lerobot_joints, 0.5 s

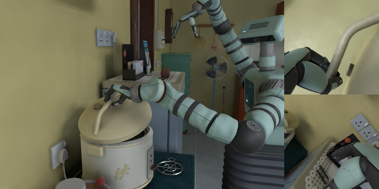R joints 152 37 -84 70 -111 119 -154, 404 38 574, 0 0 -100, 100 0 0, 81, tips 13 -10 103, 18 89 104, 3 90 105. L joints 43 69 -13 93 65 -40 29, 652 383 323, 68 -10 -73, -71 14 -69, 0, tips 16 -33 103, 18 -46 104, 6 -41 103. Torso joints 259. Camera 355 1136 527, 22 -95 -21, -97 -22 0
{"right_j1.pos": 152.3, "right_j2.pos": 37.1, "right_j3.pos": -84.1, "right_j4.pos": 70.2, "right_j5.pos": -110.8, "right_j6.pos": 119.2, "right_j7.pos": -154.1, "right_grip.pos": 100, "right_thumb_x.pos": 12.6, "right_thumb_y.pos": -10.3, "right_thumb_z.pos": 103.3, "right_index_x.pos": 17.8, "right_index_y.pos": 89.0, "right_index_z.pos": 104.3, "right_middle_x.pos": 3.4, "right_middle_y.pos": 89.6, "right_middle_z.pos": 105.3, "left_j1.pos": 43.2, "left_j2.pos": 68.6, "left_j3.pos": -13.4, "left_j4.pos": 92.7, "left_j5.pos": 64.5, "left_j6.pos": -39.7, "left_j7.pos": 28.8, "left_grip.pos": 0, "left_thumb_x.pos": 15.9, "left_thumb_y.pos": -33.4, "left_thumb_z.pos": 102.9, "left_index_x.pos": 17.8, "left_index_y.pos": -45.6, "left_index_z.pos": 103.9, "left_middle_x.pos": 6.2, "left_middle_y.pos": -41.5, "left_middle_z.pos": 102.5, "t1.pos": 258.6}

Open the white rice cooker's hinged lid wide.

{"right_j1.pos": 152.3, "right_j2.pos": 37.0, "right_j3.pos": -84.1, "right_j4.pos": 70.0, "right_j5.pos": -110.8, "right_j6.pos": 119.2, "right_j7.pos": -154.1, "right_grip.pos": 100, "right_thumb_x.pos": 12.6, "right_thumb_y.pos": -10.3, "right_thumb_z.pos": 103.3, "right_index_x.pos": 17.8, "right_index_y.pos": 89.0, "right_index_z.pos": 104.3, "right_middle_x.pos": 3.4, "right_middle_y.pos": 89.6, "right_middle_z.pos": 105.3, "left_j1.pos": 44.7, "left_j2.pos": 69.9, "left_j3.pos": -11.0, "left_j4.pos": 81.3, "left_j5.pos": 86.9, "left_j6.pos": -34.5, "left_j7.pos": 22.2, "left_grip.pos": 0, "left_thumb_x.pos": 12.3, "left_thumb_y.pos": -33.2, "left_thumb_z.pos": 101.2, "left_index_x.pos": 17.8, "left_index_y.pos": -47.6, "left_index_z.pos": 103.9, "left_middle_x.pos": 7.2, "left_middle_y.pos": -46.5, "left_middle_z.pos": 102.5, "t1.pos": 258.6}
